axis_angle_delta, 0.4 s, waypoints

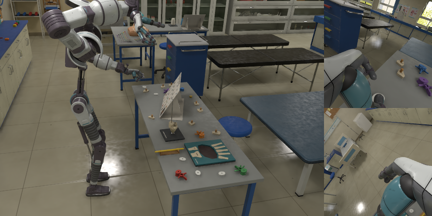R 426 -595 817, 85 -38 -35, -51 -74 -43, 119, tips 21 -14 152, 30 130 154, 6 130 155. L 493 525 77, 56 -50 -66, -66 -75 1, 24, tips 24 -27 134, 25 -89 135, 8 -55 93. Base. Camera 114 -2210 1210, 19 87 -46, 98 -20 3

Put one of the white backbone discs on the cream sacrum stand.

right position: 0.0 -0.1 0.0; rotation: -0.41 -0.90 -0.17 0.2
left position: 0.1 1.4 -3.6; rotation: 0.51 0.59 0.62 4.1; gripper: 2.4; thumb: 0.0 -0.1 0.0; index: 0.0 0.0 0.0; middle: 0.0 0.0 0.0
